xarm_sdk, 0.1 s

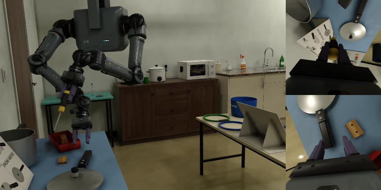R 488 33 80, 59 14 -79, 10 -99 -10, 56. L 562 15 316, 54 -17 -82, -2 98 -22, 29. Base. Camera 1608 592 513, -96 -20 -17, -20 98 -4
right.set_servo_cartesian([488.1, 33.4, 80.0, -173.2, -37.0, 1.9])
right.set_gripper_position(508)
left.set_servo_cartesian([561.7, 15.3, 315.9, -165.3, 31.5, -170.9])
left.set_gripper_position(258)
base.move(0.0, 0.0, 0.0)

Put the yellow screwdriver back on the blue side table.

right.set_servo_cartesian([482.4, -22.8, 82.8, -165.6, -27.3, -13.7])
left.set_servo_cartesian([547.7, -9.7, 337.4, -148.3, 34.5, -151.0])
left.set_gripper_position(0)
base.move(0.0, -0.1, 0.0)
